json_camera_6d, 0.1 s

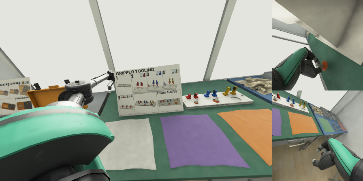R 473 230 69, 13 84 53, 74 -44 51, 15, tips 15 26 124, 15 69 125, 6 43 74, -10 41 66, -21 39 60. L -35 -19 800, 40 47 79, -90 4 43, 1, tips 16 -33 124, 16 -55 125, 6 -44 64, -10 -41 57, -22 -41 51. Base. Head 49 26. Camera 1279, -13 -84 -53
{"right": {"position": [0.473, 0.230, 0.069], "rotation": [-0.656, -0.324, 0.682, 0.743, -0.435, 0.508], "gripper": 0.015, "thumb": [0.015, 0.026, 0.124], "index": [0.015, 0.069, 0.125], "middle": [0.006, 0.043, 0.074], "ring": [-0.010, 0.041, 0.066], "little": [-0.021, 0.039, 0.060]}, "left": {"position": [-0.035, -0.019, 0.800], "rotation": [-0.172, 0.882, -0.438, -0.900, 0.040, 0.433], "gripper": 0.001, "thumb": [0.016, -0.033, 0.124], "index": [0.016, -0.055, 0.125], "middle": [0.006, -0.044, 0.064], "ring": [-0.010, -0.041, 0.057], "little": [-0.022, -0.041, 0.051]}, "base": [0.000, 0.000, 0.000], "head": [0.850, 0.451]}

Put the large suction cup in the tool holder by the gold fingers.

{"right": {"position": [0.472, 0.230, 0.069], "rotation": [-0.656, -0.324, 0.682, 0.743, -0.436, 0.508], "gripper": 0.015, "thumb": [0.015, 0.025, 0.124], "index": [0.015, 0.068, 0.125], "middle": [0.006, 0.043, 0.074], "ring": [-0.010, 0.041, 0.065], "little": [-0.021, 0.039, 0.059]}, "left": {"position": [-0.061, -0.031, 0.793], "rotation": [-0.124, 0.867, -0.482, -0.918, 0.085, 0.388], "gripper": 0.000, "thumb": [0.016, -0.049, 0.119], "index": [0.019, -0.041, 0.119], "middle": [0.006, -0.045, 0.063], "ring": [-0.010, -0.042, 0.056], "little": [-0.021, -0.041, 0.051]}, "base": [0.000, 0.000, 0.000], "head": [0.850, 0.451]}
